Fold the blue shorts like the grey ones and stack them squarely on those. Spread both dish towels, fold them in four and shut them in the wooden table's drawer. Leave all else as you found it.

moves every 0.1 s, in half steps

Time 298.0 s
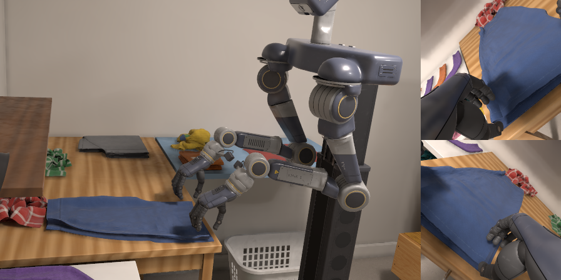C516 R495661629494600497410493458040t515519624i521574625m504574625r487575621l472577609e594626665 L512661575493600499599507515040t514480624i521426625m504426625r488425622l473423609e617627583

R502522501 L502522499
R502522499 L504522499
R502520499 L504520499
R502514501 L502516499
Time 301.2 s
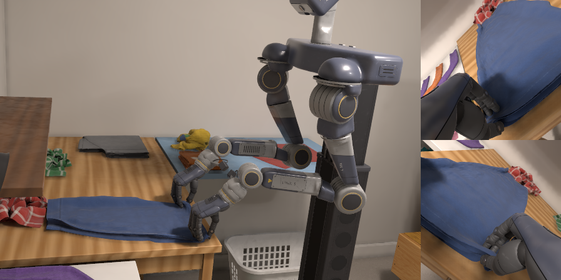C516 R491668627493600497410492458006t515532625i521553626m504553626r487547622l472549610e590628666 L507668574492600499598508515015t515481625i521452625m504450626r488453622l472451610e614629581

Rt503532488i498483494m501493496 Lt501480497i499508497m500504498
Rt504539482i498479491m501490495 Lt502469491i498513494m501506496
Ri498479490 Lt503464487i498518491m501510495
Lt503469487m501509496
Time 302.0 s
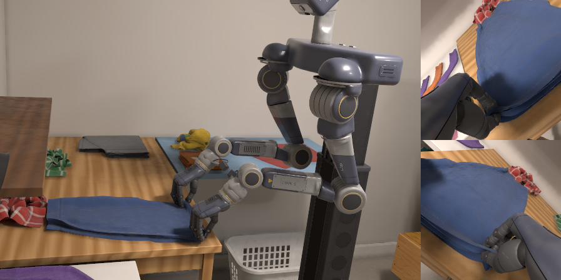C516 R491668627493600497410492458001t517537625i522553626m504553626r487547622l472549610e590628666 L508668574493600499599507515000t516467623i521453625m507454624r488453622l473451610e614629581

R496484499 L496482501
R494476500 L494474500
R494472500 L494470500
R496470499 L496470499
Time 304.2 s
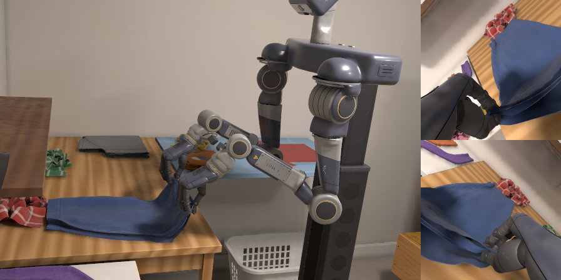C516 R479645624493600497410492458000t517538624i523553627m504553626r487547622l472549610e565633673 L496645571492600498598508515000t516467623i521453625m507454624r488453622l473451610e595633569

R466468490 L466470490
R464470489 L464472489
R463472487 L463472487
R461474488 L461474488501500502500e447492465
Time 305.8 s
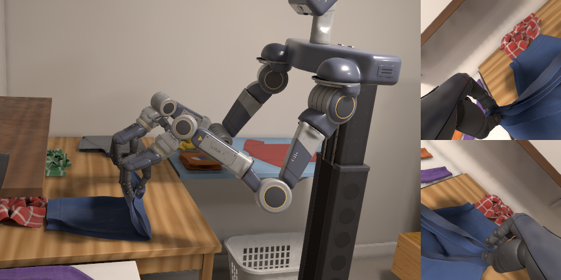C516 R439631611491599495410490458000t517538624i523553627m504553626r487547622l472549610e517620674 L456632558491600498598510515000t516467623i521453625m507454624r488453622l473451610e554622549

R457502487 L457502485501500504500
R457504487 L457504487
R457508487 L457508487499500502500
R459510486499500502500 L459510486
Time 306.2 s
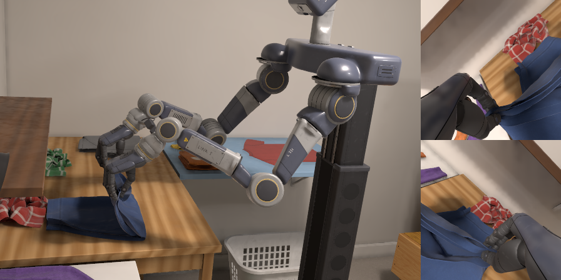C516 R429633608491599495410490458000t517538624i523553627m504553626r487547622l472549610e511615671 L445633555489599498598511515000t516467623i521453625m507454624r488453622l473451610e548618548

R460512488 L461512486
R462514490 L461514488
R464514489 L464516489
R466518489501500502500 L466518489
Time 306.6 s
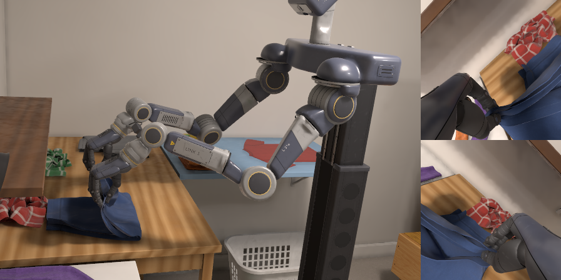C516 R420637605490599495410489458000t517538624i523553627m504553626r487547622l472549610e507611668 L436637552489599498598511515000t516467623i521453625m507454624r488453622l473451610e543613548

R468520490 L468520490499498504500
R469522492499500502500 L470522489
R471524491 L473524491501500502500
R475524492 L475524492
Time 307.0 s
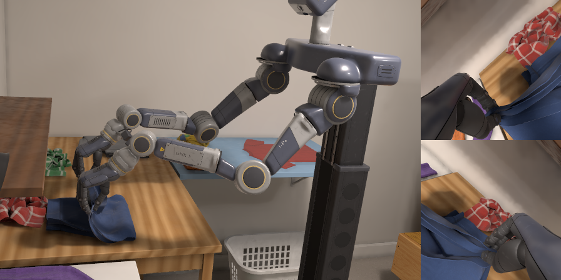C516 R412643603490599495410488458000t517538624i523553627m504553626r487547622l472549610e504607664 L429643550488599498598512516000t516467623i521453625m507454624r488453622l473451610e539610548

R477526492 L477526492
R479528493499500502500 L479528493
R482530495 L482530495499500502500
R484530496 L484530496
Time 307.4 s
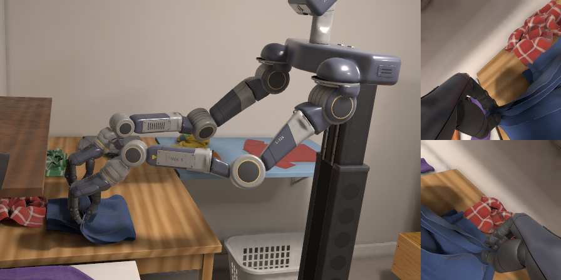C516 R407649601489599494410488458000t517538624i523553627m504553626r487547622l472549610e502604661 L424650549487599498598513515000t516467623i521453625m507454624r488453622l473451610e535607550

R487532497501500502500 L486530495
R491534496 L491534496501500502500
R495534497499500502500 L493534498
R498534499 L498534499
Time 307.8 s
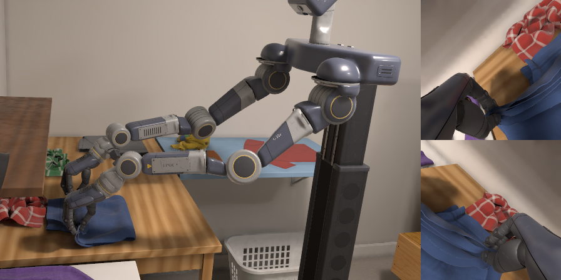C516 R405658601488599494410487458000t517538624i523553627m504553626r487547622l472549610e501602657 L421657548487599498598513515000t516467623i521453625m507454624r488453622l473451610e533604551

R500532500 L500532500
R502518501 L502520499
hold
hold
hold
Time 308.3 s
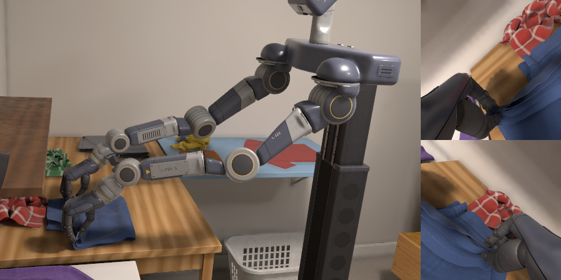C516 R404661601488599494410486458000t517538624i523553627m504553626r487547622l472549610e500601655 L421661548487599498598514515000t516467623i521453625m507454624r488453622l473451610e532603553

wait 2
L504496501
hold
R506496500
hold
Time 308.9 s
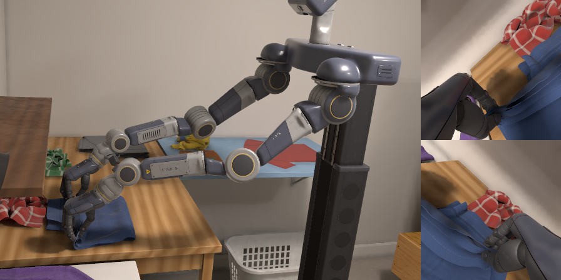C516 R404661601488599494410486458000t517538624i523553627m504553626r487547622l472549610e501601655 L421661548487599498598514515000t516467623i521453625m507454624r488453622l473451610e532604552

hold
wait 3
R502500501501500502500t503533484i496479491 L504500501499500502500t503470487i498517491m498508496r500499500
R502502501499500502500t501520491i498490495m501499497r499509501l499506501 L504504501t501482493i499506497m497500499r499492501l498492501
R504504501499500502500t499495499i499509499m500514500r498524503l498519501 L502508501499500504500t500502500i501485502m497483502r499476503l497483501
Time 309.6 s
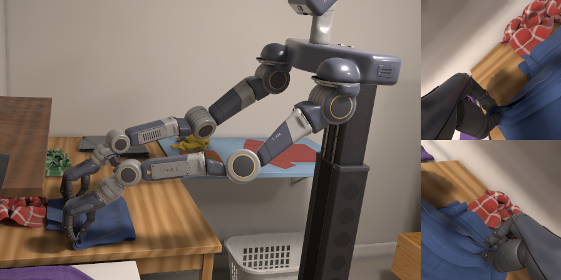C516 R404662600487599494411485458000t517539624i523554627m504554626r487549622l472550610e501602655 L421662547486599497598515515000t516467623i521452625m507454624r488451622l472450610e532604552

R502504501499500502500t498479500i499519500m500519500r499524501l499526500 L502508501t499515501i500477501m498474501r499475500l498474500
R502504501499500504500t498475501i499522499m500516500r501519499l501519499 L502508501501500502500t499520502i500475500m499473500r501483499l501481499
R502502501i499517499m500513500r502510498l501510499 L502506499499500504500t499515501m499485499r501493498l502489499
R502500501497500505500t500493500i499507499m500507500l502506499 L500500500500500506500t500505500i500491499m499493499r501494499l502494499
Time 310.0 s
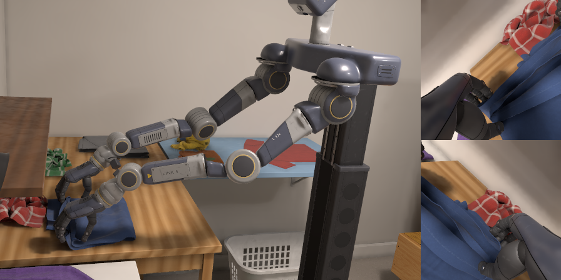C516 R404663601485599493411483458042t515517624i522576626m504574625r487575622l471575610e501602655 L420664548483598497597518515042t515483624i521426625m504425625r488427622l471425610e533605553

R500496500495500505500t500499500i499501500 L499498498500500506500i500497500m500498500
R498496501497500505500 L498494499500500506500
R496494499498500507500t500501500i500499500 L498494499498500507500
R498494499498500507500 L498494499498500507500l500499500
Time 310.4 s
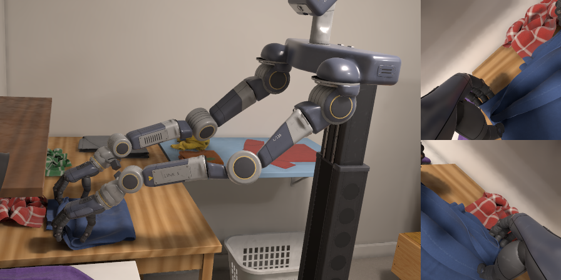C516 R402662600480598491412478458046t515516624i521577626m504577625r487577622l473579609e502603656 L419663547478597496596522515045t515483624i521423625m504423625r488423622l472421609e533605553

R498494499498500507500 L498494499500500506500
R498494499498500507500 L498494499500500506500
R498492499497500505500 L496492499500500506500
R496476499 L496474499499500504500
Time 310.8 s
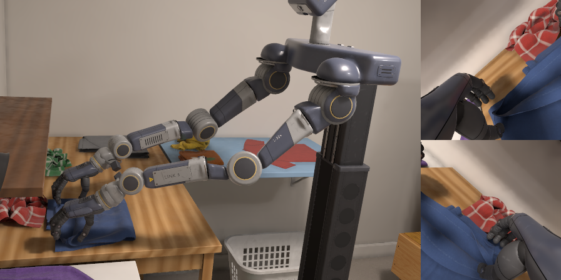C516 R401662600476596489413474459045t515517624i521577625m504577625r487577622l473579609e502603656 L418663546474596496595527515045t515483624i521423625m504423625r488422622l472421609e533606553

R496456499499500502500 L494454500
R496448499 L496446499
R501454502 L501448502e494490487
R526466514501500498500e506516531 L525464516499500498500
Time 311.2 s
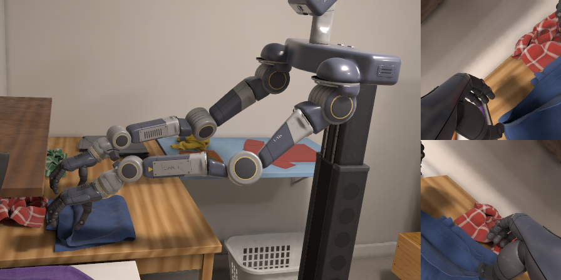C516 R399652599475596488413472459045t515517624i521577625m504577625r487577622l473579609e501603658 L416652546473596496595528515045t515483624i521423625m504423625r488422622l472421609e534605551

R557484526503498495500 L556480530501502496500
R571488535503496495500 L571488541500504494500
R574486536503496495500 L571488541500504494500
R571490535502496493500 L571490539502502493500
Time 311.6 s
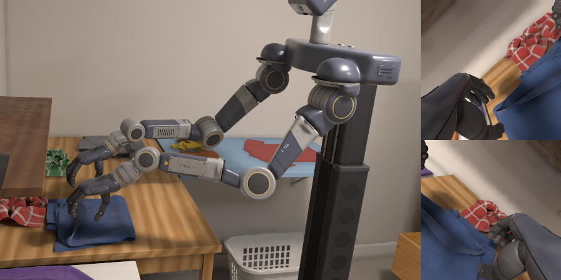C516 R413649606478597490413476457045t515517624i521577625m504577625r487577622l473579609e510614669 L429649554476597496596524513045t515483624i521423625m504423625r488422622l472421609e544615550

R569494531502498493500 L568494538502502493500
R561504527 L558504532
R556514522501498498500 L551514528
R551518521 L549518528
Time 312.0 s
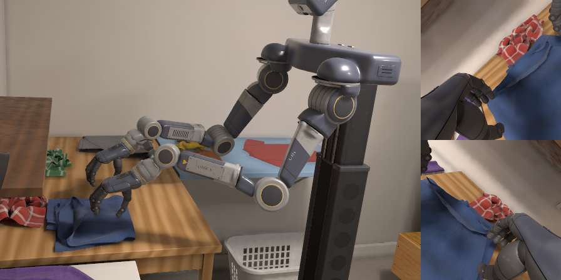C516 R426649612481598490413479456045t515517624i521577625m504577625r487577622l473579609e521622674 L442649561479598497597521512045t515483624i521423625m504423625r488422622l472421609e554623552

R551518521 L549518528
R553518521 L549518528
R549516520 L546516525
R530508513 L529508515
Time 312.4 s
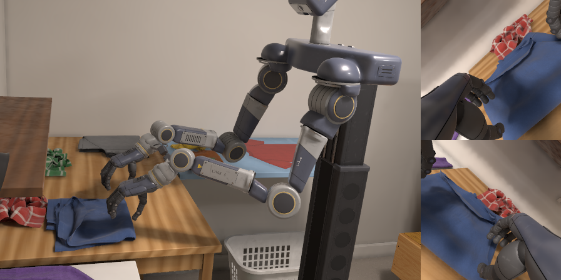C516 R437653617481598490413479455045t515517624i521577625m504577625r487577622l473579609e532628676 L453653567479598497597521512045t515483624i521423625m504423625r488422622l472421609e564628556

hold
R500500500
hold
hold
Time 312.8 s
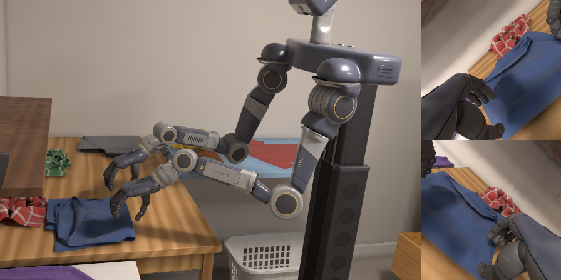C516 R438654617482598491413479455045t515517624i521577625m504577625r487577622l473579609e533628676 L454654568479598497597521512045t515483624i521423625m504423625r488422622l472421609e565628556

hold
R511514501 L511516503
R517534502 L518534504
R519540501 L519540503
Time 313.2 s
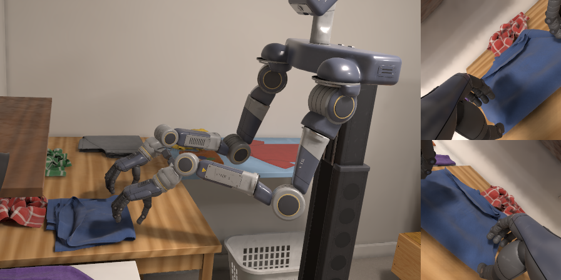C516 R440657618482598491413479455045t515517624i521577625m504577625r487577622l473579609e536629676 L455657568479598497597521512045t515483624i521423625m504423625r488422622l472421609e567629557

R516536500 L518536504
R510526499 L509526504
R502516501 L502516501
R500510500 L500510500
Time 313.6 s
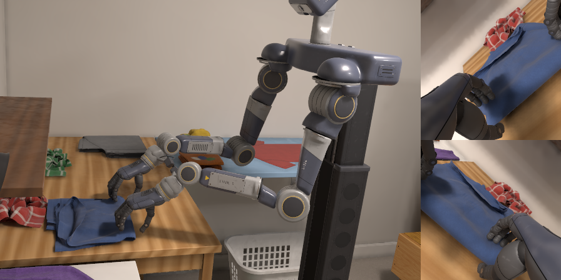C516 R442664618482598491413479455045t515517624i521577625m504577625r487577622l473579609e539630676 L457664569479598497597521512045t515483624i521423625m504423625r488422622l472421609e570630558

R500510500 L499510498
R500510500 L500510500
R500510500 L500508500
R500508500 L502508499
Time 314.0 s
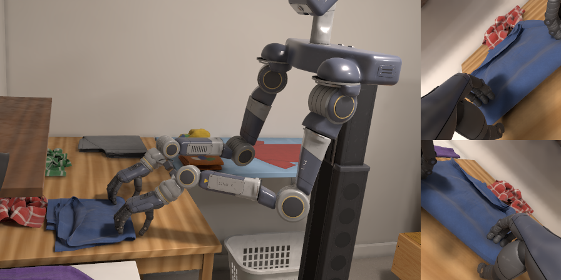C516 R441666617482598491413479455045t515517624i521577625m504577625r487577622l473579609e539630676 L457666569479598497597521512045t515483624i521423625m504423625r488422622l472421609e570630558

R500508500 L502510499
R502506499
hold
L500504500
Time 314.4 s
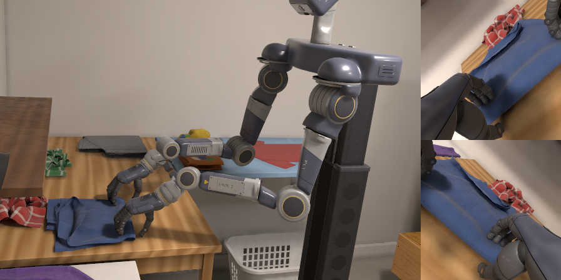C516 R441667617482598490413479455045t515517624i521577625m504577625r487577622l473579609e539630676 L457667569479598498597521512045t515483624i521423625m504423625r488422622l472421609e570630558

hold
Rt500503500i500497500m500496500r500496500l500497500 Lt500497500i500503500m500503500r500503500l500503500
R499504498t500505500i500495500m500495500r500494500l500495500 L500504500t500495500i500505500m500504500r500505500l500505500
R497502497i500495500m500495500 L496504499i500505500m500504500l500505500
R495502497t500504500i500495500m500495500r500494500l500495500 L494502500t500496500i500505500m500504500r500505500l500505500
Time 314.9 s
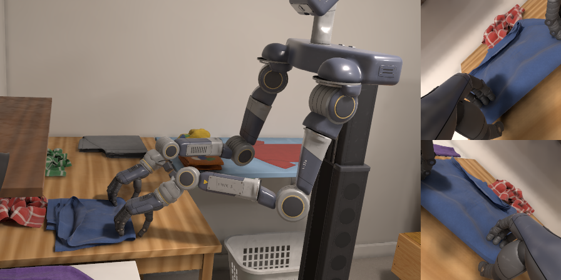C516 R441667617482598491413480455037t515520624i521573625m504573625r487572622l473575609e538630675 L456667569479598498597521512038t515480624i521427626m504427625r488427622l472425609e569630558

R495502497t500504500i500495500m500495500r500494500l500495500 L496502499t500497500i500506500m500504500r500505500l500505500
R498500499t500504500i500495500m500495500r500494500l500495500 L498500499t500497500i500505500m500504500r500505500l500505500
R498500499t500504500i500495500m500495500r500494500l500495500 L498500499t500497500i500506500m500504500r500505500l500505500
R497500497t500504500i500495500m500495500r500494500l500495500 L496500501t500496500i500506499m500504500r500505500l500505500
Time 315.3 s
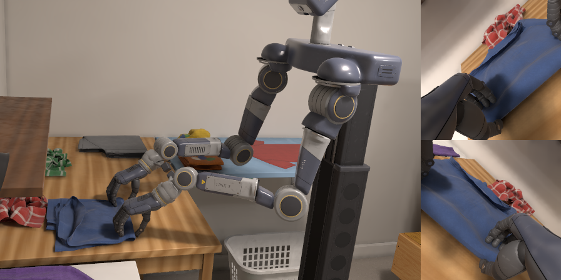C516 R440667617482598491413479455028t515524624i521567626m504567626r487565622l473569609e537630675 L455667568479598497597521512030t515477624i521433626m504432625r488433622l472431609e568630558

R497500497t500505500i500494500m500494500r500494499l500495500 L496500501t500496500i500506499m500504500r500505500l500505500
R498498499t500505500i500494500m500494500r500493499l500495500 L498500499t500496500i500506499m500504500r500505500l500505500
R498498499t500506500i500494500m500494500r500494500l500495500 L498498499t500496500i500505500m500504500r500505500l501505500
R498500499t500507500i500493500m500494500r500495500l500495500 L496498499t500495500m500504500r500505500l501506500
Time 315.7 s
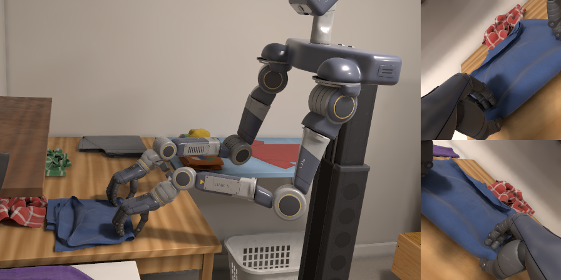C516 R439667616482598490413479455020t515526625i521561626m504562626r487558622l472562609e536629675 L454667568479598497597521512022t515474624i521438625m504437625r488439622l472438609e567629558

R496500499t500508499i500493499m500493499r500495500l500495500 L496500499t500495500i500505500m500504500r500505500l500505500
R496502499t500503499i500492499m500493499r500494499l500495500 L496500499t500494500i500506500m500504500r500505500l500505500
R496502499i500492499m500493499r500494500l500495500 L496500499t500493500i500506500m500504501r500505500l500505500
R495502497i500492499m500493499r500494500l500495500 L496500499t500492499i500507499m500505500r500505500l500505500
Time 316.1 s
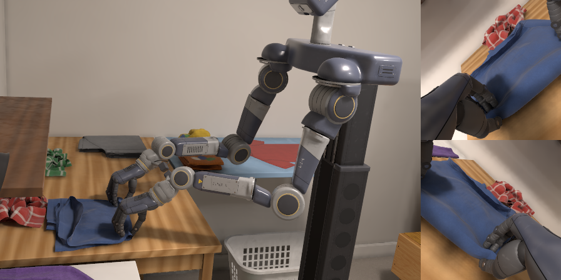C516 R438667615481598490413479455017t515524625i521555626m504556626r487552622l472556609e535629675 L453667568479598497597521512016t515472625i521442626m504441626r488445622l472444609e566629557

Ri500492498m500493499r500495500l500495500 L496500499t500496499i500508499m500505500r500505500l500506500
Ri500493498m501493499l500495500 Li500508499m500506499r500506500l500505500
R500502500t500508499i499497499m501498499 Li499507499m500506500
Rt501520495i498493497m501496497 L500502500i499507498m500506499
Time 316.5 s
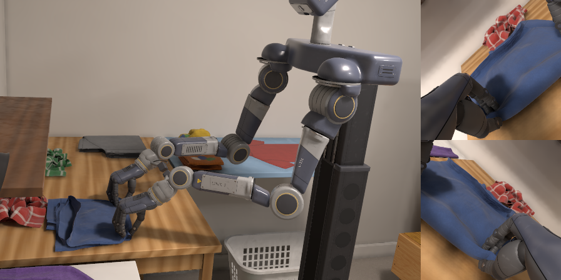C516 R437667615481598490413479455013t516523625i522550626m504551626r487548622l472550609e534629675 L452667568479598498597521512011t515473625i522447626m504446626r488451622l472450609e565629557

Rt502533490i498486494m500493496 Li499502499m500506499r500502499
Rt503540484i498481491m500490495 Lt500489497i500505498m500502498
Rt503534485 Lt501476493i499511496m500505497
Rt502533485m502490495 Lt503465486i498518492m500508495
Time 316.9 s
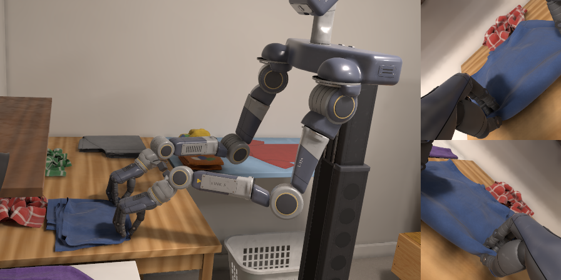C516 R437666615481598490413479455002t517534624i522550626m502550625r487547622l472549609e534629675 L452667568479598498597521512005t516470625i521449626m504449625r488453621l472451609e565629557

Ri497479490m503489495 Lt503463484i497520491m501509496
Rt503533485 Lt503465484
Lt503465484i497521490m501509496
L502502499t503463483m500510495
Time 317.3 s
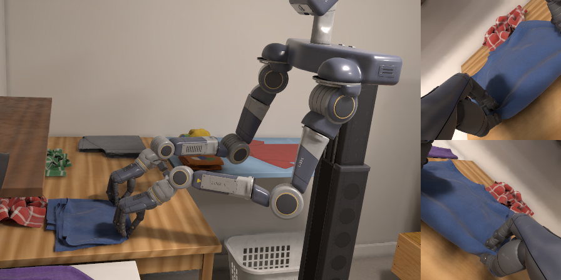C516 R437666615481598490413479455002t517533624i521550626m507550626r487547622l472549609e534629675 L452666568479598498597521512002t517467625i522450626m505450625r488453621l472451609e565629557

R502494501 L502492499
R502480501 L502480499
R502470499 L500468500e493496489
R502466499 L502464499
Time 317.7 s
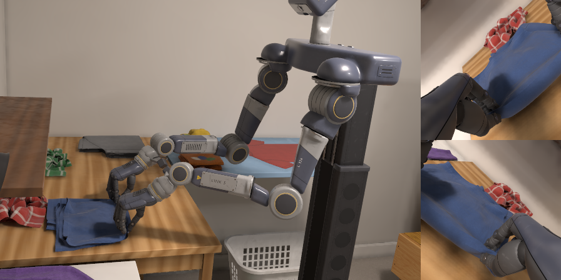C516 R437663615482598491413480455002t517533624i521550626m507550626r487547622l472549609e533629675 L452663568479598497597521512002t516467625i521450626m504451625r488453621l472451609e565628556

R502464501 L504464499i497521490
R504466501e488494508 L504468501
R502466501 L502468499
R500466500 L500466500m501510495
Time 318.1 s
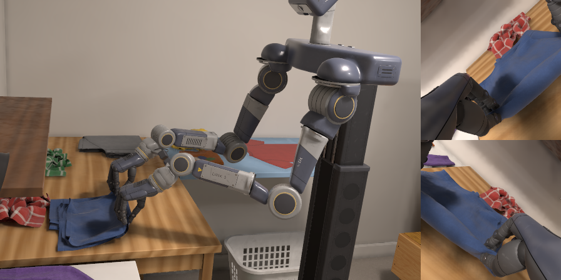C516 R437655615482598491413479455002t517533624i521550626m507550626r487547622l472549609e531628676 L452656568479598497597521512002t516467625i522450626m504451625r488453621l472451609e563628555

R502468499 L500466500t503463483
R504468499 L502468501
R502478501 L504480501m502511495
hold
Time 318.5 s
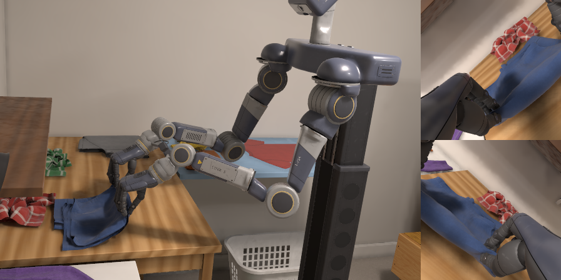C516 R437650615482598490413479455002t517533624i521550626m507550626r487547622l472549609e530627676 L452650568479598497597521512001t517467625i522450626m505451626r488453621l472451609e562627555

L502498499m500511494
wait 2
R502498499
hold
R501498498
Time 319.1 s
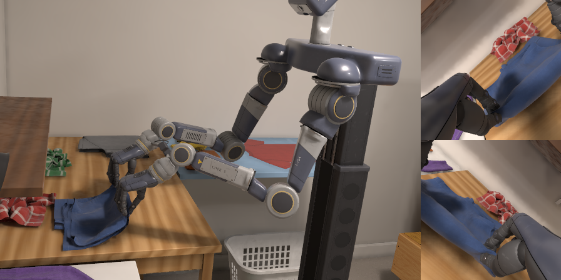C516 R437650615482598491413479455002t517533624i521550626m507550626r487547622l472549609e530627676 L452650568479598497597521512001t517467625i522450626m508451626r488453621l472451609e562627555

hold
hold
hold
R498476501499500504500 L500476500499500502500
R496454501496500507500 L498454501498500507500
